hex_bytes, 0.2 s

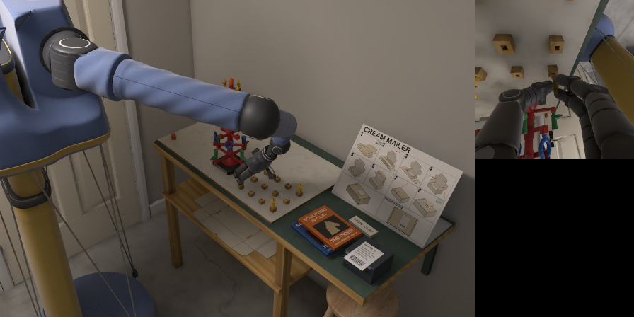R 13 1232 1651, -51 80 32, -71 -18 -68, 0, tips 0 -13 176, 15 10 178, -15 10 178. Base. Camera 1300, 0 57 82, 100 1 0

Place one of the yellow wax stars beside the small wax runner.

75F82573F7F980C7E5FFF8007EF80D80080E809800800800800800800
